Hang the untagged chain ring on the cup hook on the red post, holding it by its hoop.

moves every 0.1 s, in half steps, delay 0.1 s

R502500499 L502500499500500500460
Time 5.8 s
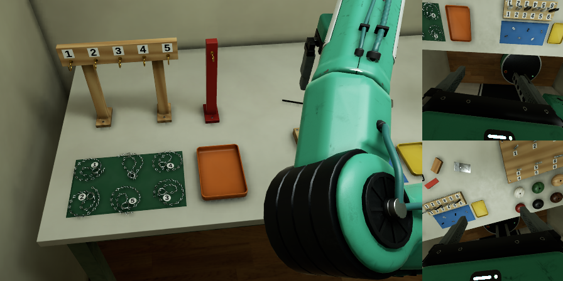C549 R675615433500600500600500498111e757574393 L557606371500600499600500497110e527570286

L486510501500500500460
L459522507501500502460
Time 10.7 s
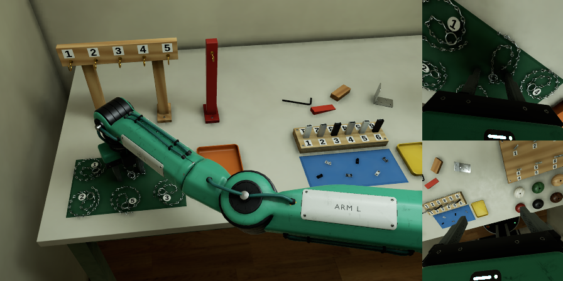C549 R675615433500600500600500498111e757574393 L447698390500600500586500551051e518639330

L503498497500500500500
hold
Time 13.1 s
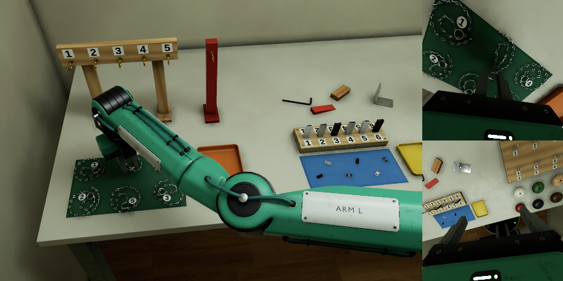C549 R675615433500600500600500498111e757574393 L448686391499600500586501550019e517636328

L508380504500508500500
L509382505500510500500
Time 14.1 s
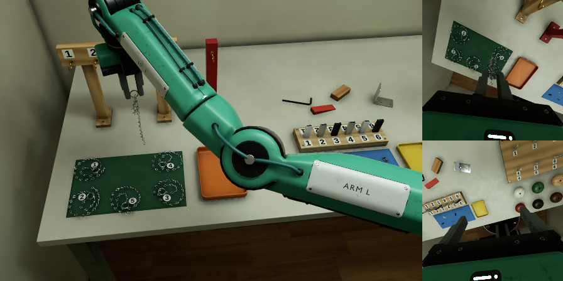C549 R675615433500600500600500498111e757574393 L461632403499600500593501536019e519614340

L585472580502510499500e511476527
L590482584502510499500e515486534
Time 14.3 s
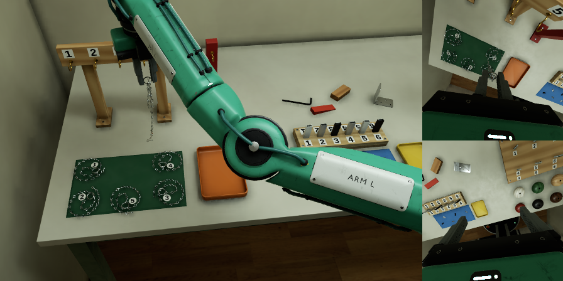C549 R675615433500600500600500498111e757574393 L470629412499600500595501532019e520612342

L588494581500508500500e517494540
L584500576500508500500
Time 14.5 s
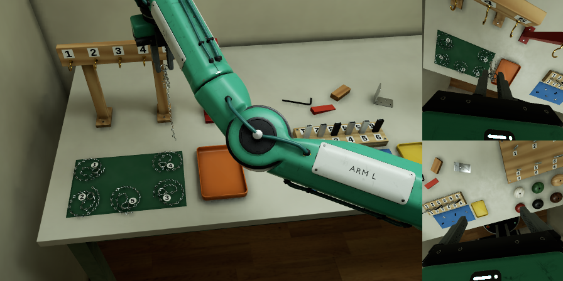C549 R675615433500600500600500498111e757574393 L479628420499600500596501529019e521611346

L567504561502508499500
L544504539
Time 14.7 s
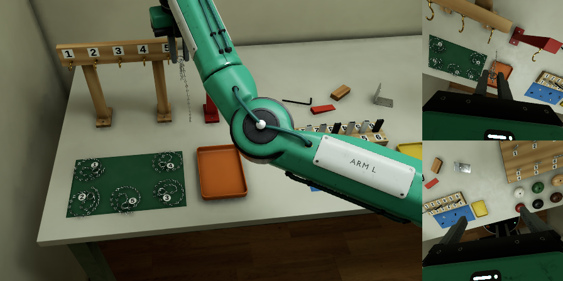C549 R675615433500600500600500498111e757574393 L485628426499600500596501527019e522611348

L521504517
hold
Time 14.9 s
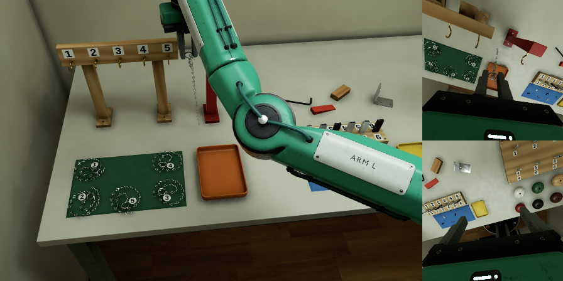C549 R675615433500600500600500498111e757574393 L488629429500600500597500526019e523611351

L503500497
hold
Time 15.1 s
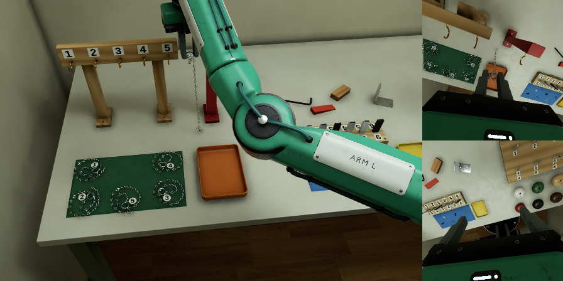C549 R675615433500600500600500498111e757574393 L489629429500600500597500526019e524612351

hold
hold
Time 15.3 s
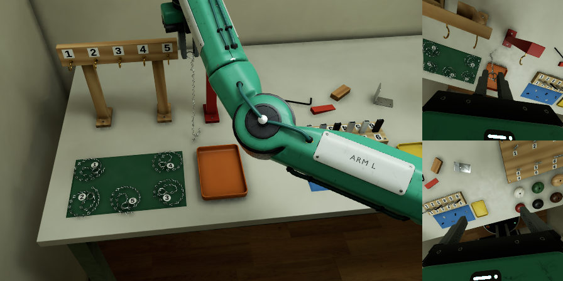C549 R675615433500600500600500498111e757574393 L489629429500600500597500526019e524612351

hold
hold
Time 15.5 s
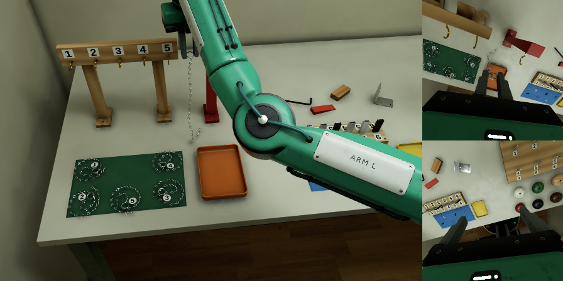C549 R675615433500600500600500498111e757574393 L489629429500600500597500526019e524612351

hold
hold
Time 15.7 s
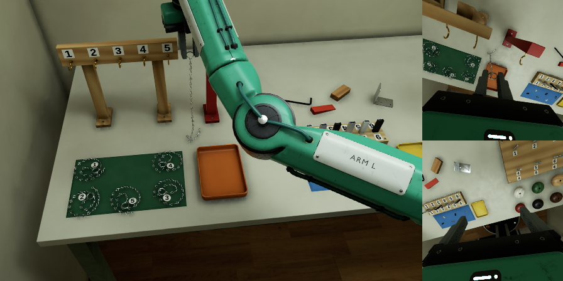C549 R675615433500600500600500498111e757574393 L489629429500600500597500526019e524612351

hold
hold
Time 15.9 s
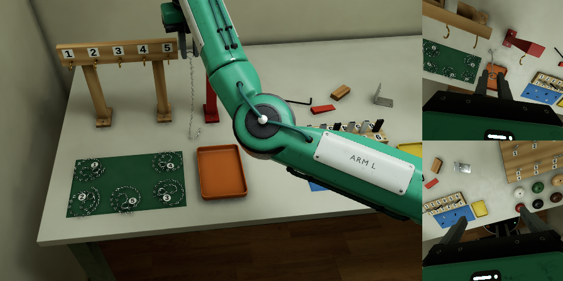C549 R675615433500600500600500498111e757574393 L489629429500600500597500526019e524612351

hold
hold
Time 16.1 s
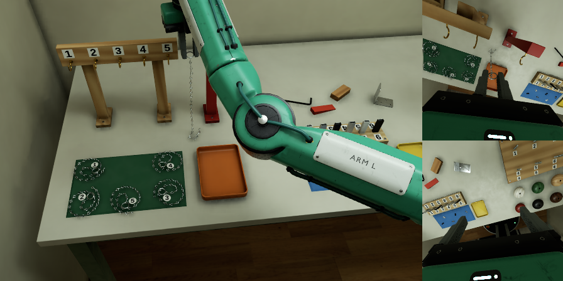C549 R675615433500600500600500498111e757574393 L489629429500600500597500526019e524612351

hold
hold
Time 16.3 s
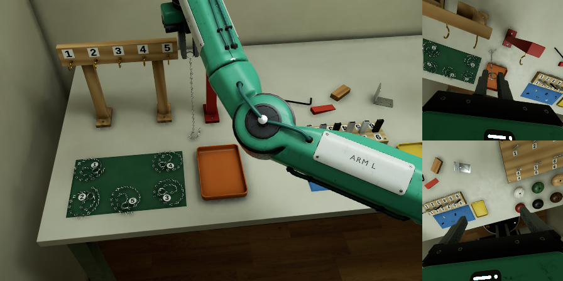C549 R675615433500600500600500498111e757574393 L489629429500600500597500526019e524612351

hold
hold
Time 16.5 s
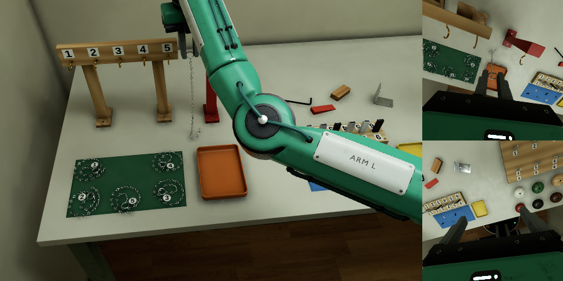C549 R675615433500600500600500498111e757574393 L489629429500600500597500526019e524612351

hold
hold
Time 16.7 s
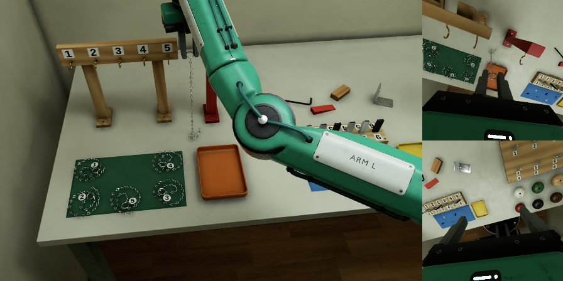C549 R675615433500600500600500498111e757574393 L489629429500600500597500526019e524612351

hold
hold
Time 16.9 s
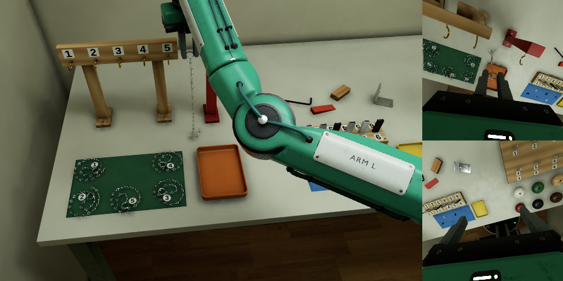C549 R675615433500600500600500498111e757574393 L489629429500600500597500526019e524612351

hold
hold
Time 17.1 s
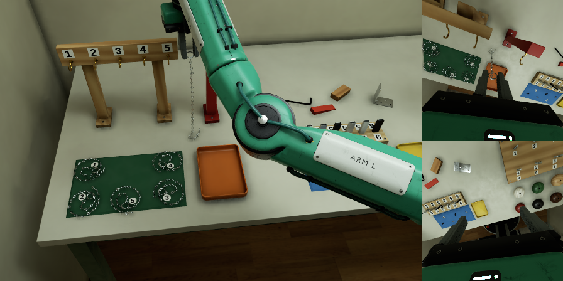C549 R675615433500600500600500498111e757574393 L489629429500600500597500526019e524612351

hold
hold
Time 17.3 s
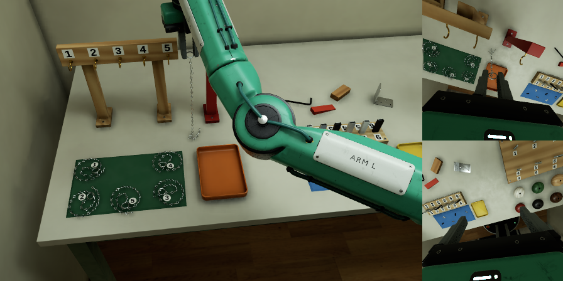C549 R675615433500600500600500498111e757574393 L489629429500600500597500526019e524612351

hold
hold
L515502506
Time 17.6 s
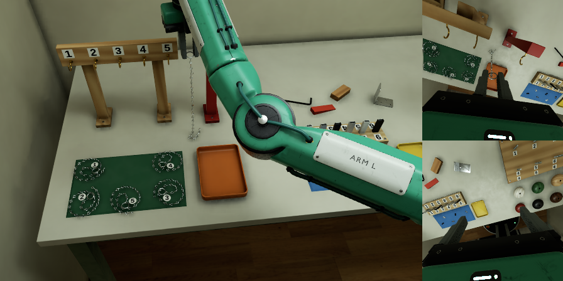C549 R675615433500600500600500498111e757574393 L489629429500600500597500526019e524612351

L528504513
L542508520
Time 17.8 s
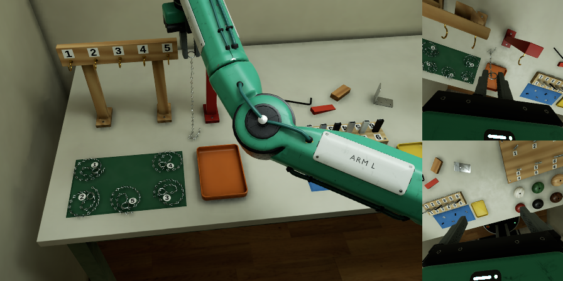C549 R675615433500600500600500498111e757574393 L490629430500600500597500526019e524612351

L550510524
L551516525
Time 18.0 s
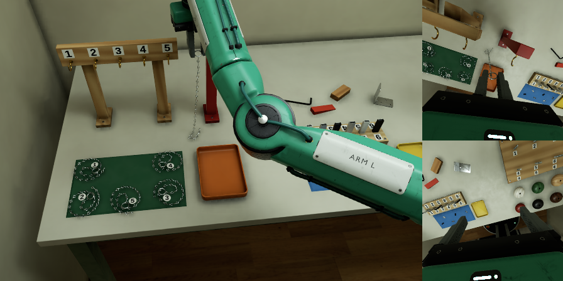C549 R675615433500600500600500498111e757574393 L496630433500600500596500526019e524613353

L548520525
L535520521
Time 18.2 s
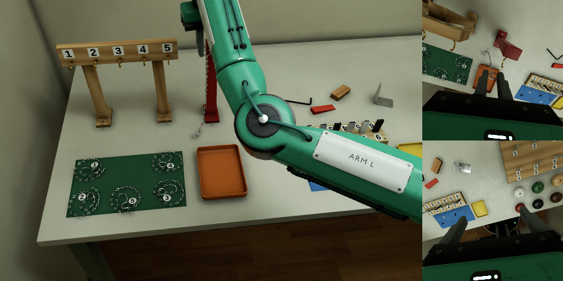C549 R675615433500600500600500498111e757574393 L501633436500600500597500526019e525615354

L521520517
L509522508
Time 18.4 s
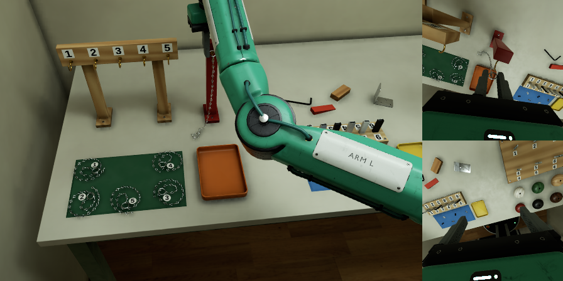C549 R675615433500600500600500498111e757574393 L503635438500600500597500526019e525615355

L504524502
L502524499
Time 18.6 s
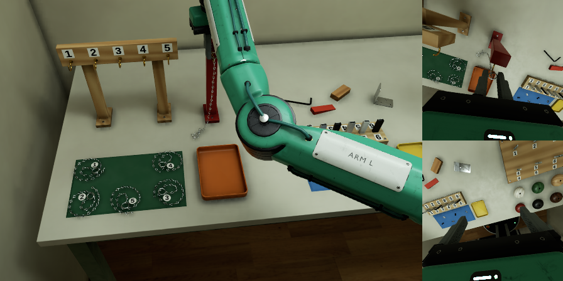C549 R675615433500600500600500498111e757574393 L503637439500600500597500526019e525617355

L502520499
L502516499
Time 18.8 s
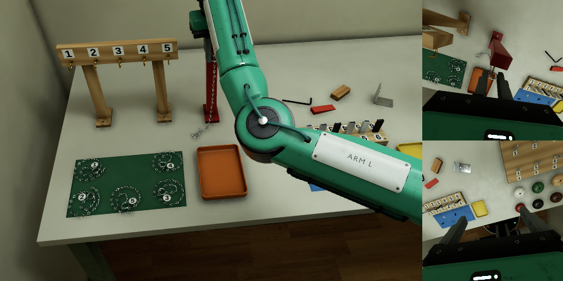C549 R675615433500600500600500498111e757574393 L503640439500600500597500526019e525617354

L502512499
hold
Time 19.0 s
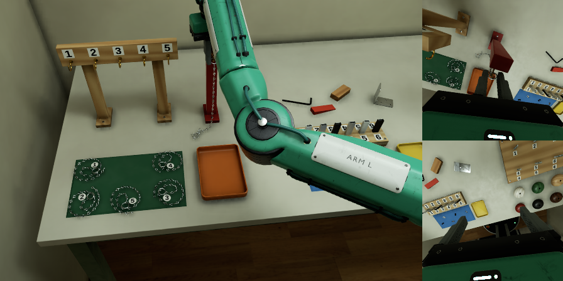C549 R675615433500600500600500498111e757574393 L503641439500600500597500526019e525618354

hold
hold
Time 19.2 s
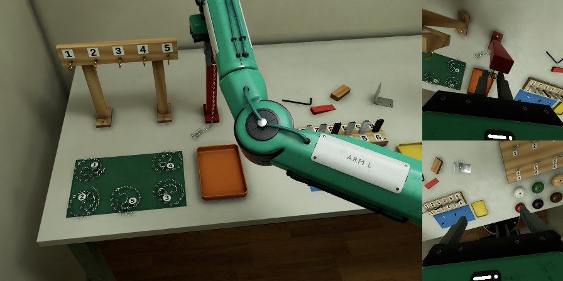C549 R675615433500600500600500498111e757574393 L503641439500600500597500526019e525618354

hold
hold
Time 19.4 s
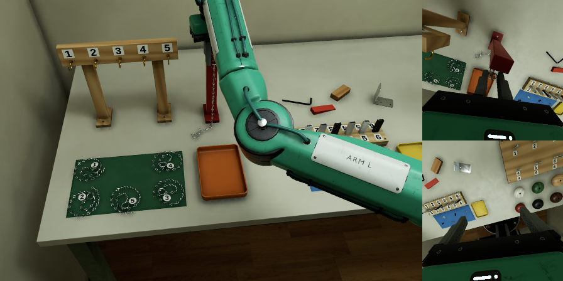C549 R675615433500600500600500498111e757574393 L503641439500600500597500526019e525618354

hold
hold
hold
L503500497500500500525
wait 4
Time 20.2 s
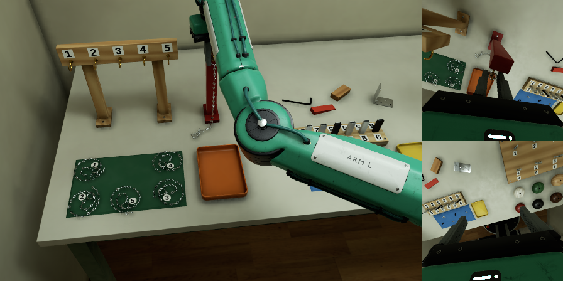C549 R675615433500600500600500498111e757574393 L503641439500600500597500526019e525618354

hold
L500500497500500500528
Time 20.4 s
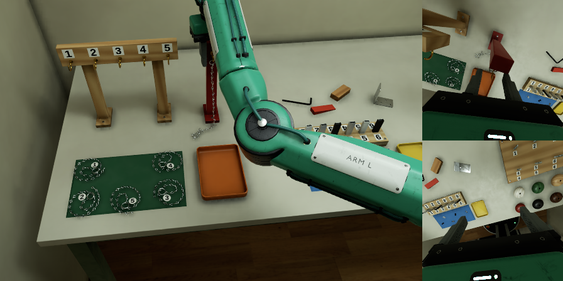C549 R675615433500600500600500498111e757574393 L503641439500600500597500526044e525618354

L503490487
L506476472
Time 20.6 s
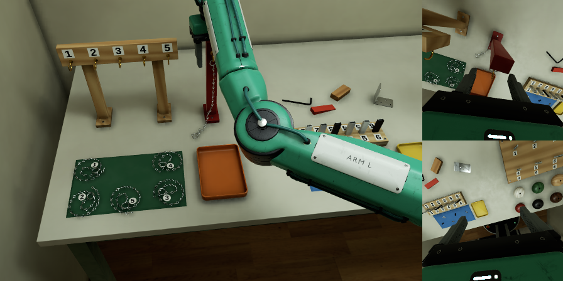C549 R675615433500600500600500498111e757574393 L503641439500600500597500526070e525618353

L506460454
L508450440e478484454
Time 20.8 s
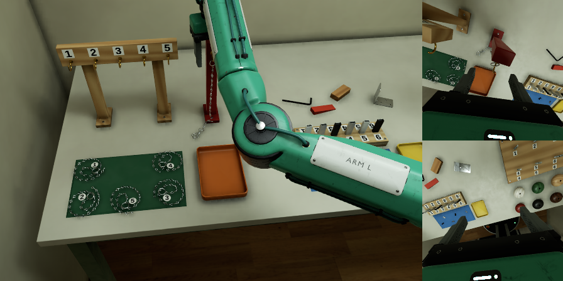C549 R675615433500600500600500498111e757574393 L504638436500600500597500526070e524618352

Re500496500 L509446431e475470440
L511444427e477458434
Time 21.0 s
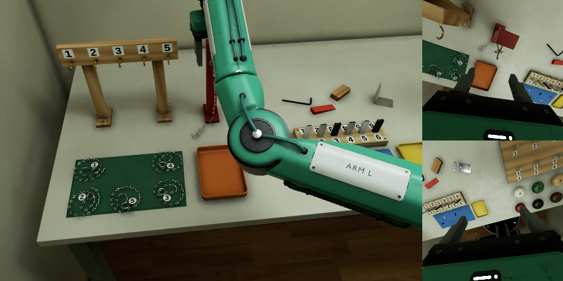C549 R675615433500600500600500498111e757573393 L505631428500600501597500526070e520615344

L510454436e482464443
L508464450e488468450
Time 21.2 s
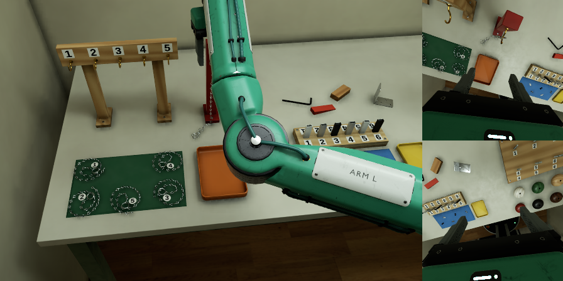C549 R675615433500600500600500498111e757574393 L505627422500600500597500526070e519612340

L506480469e493476472
L503492485
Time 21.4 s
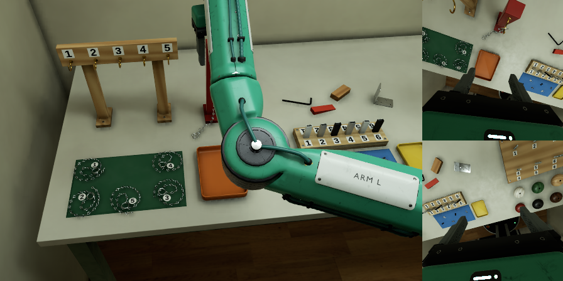C549 R675615433500600500600500498111e757574393 L506624417500600501597500526070e517608333

hold
hold
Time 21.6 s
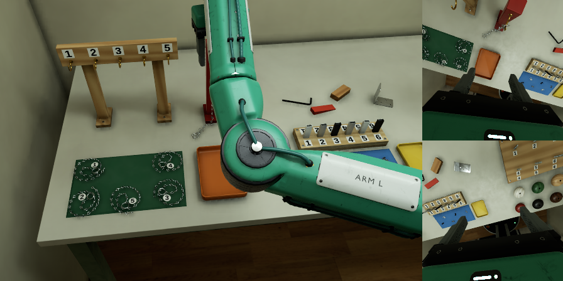C549 R675615433500600500600500498111e757574393 L506624417500600500597500526070e517608333

hold
hold
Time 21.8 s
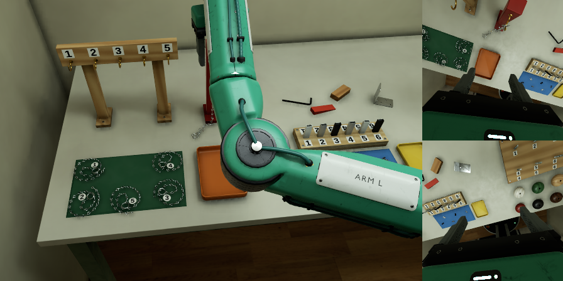C549 R675615433500600500600500498111e757574393 L506624417500600500597500526070e517608333

hold
hold
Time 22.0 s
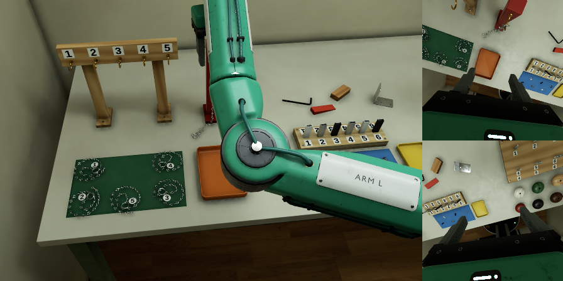C549 R675615433500600500600500498111e757574393 L506624417500600500597500526070e517608333

hold
L502500496
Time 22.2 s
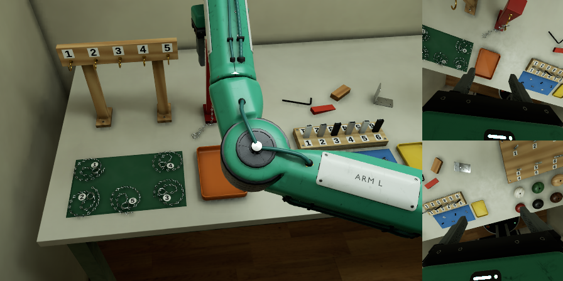C549 R675615433500600500600500498111e757574393 L506624417500600500597500526070e517608333

hold
hold
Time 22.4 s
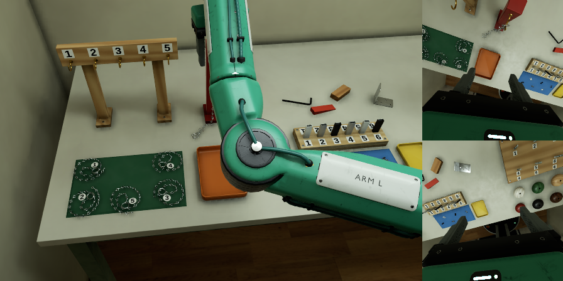C549 R675615433500600500600500498111e757574393 L506624417500600500597500526070e517608333

L502500499
hold
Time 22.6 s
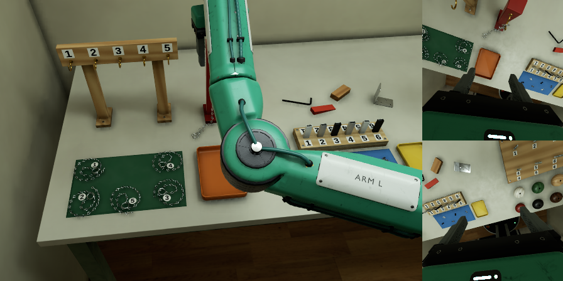C549 R675615433500600500600500498111e757574393 L506624417500600500597500526070e517608333

hold
hold
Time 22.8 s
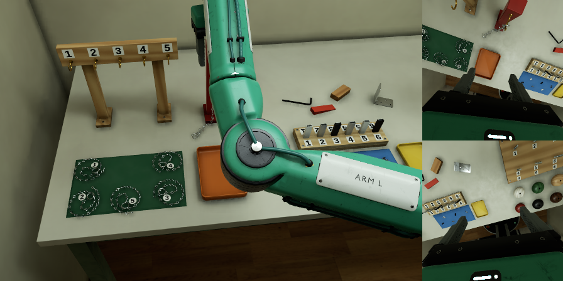C549 R675615433500600500600500498111e757574393 L506624417500600500597500526070e517608333

hold
hold
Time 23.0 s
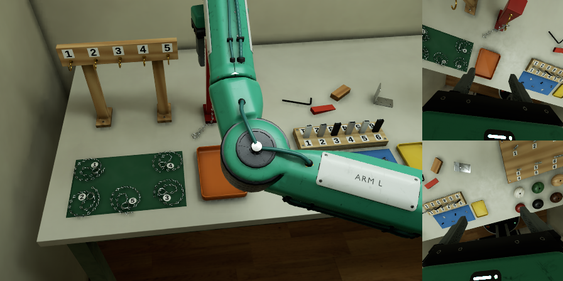C549 R675615433500600500600500498111e757574393 L506624417500600500597500526070e517608333

hold
hold
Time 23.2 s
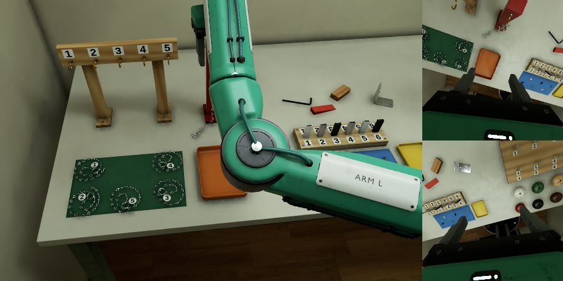C549 R675615433500600500600500498111e757574393 L506624417500600500597500526070e517608333

done
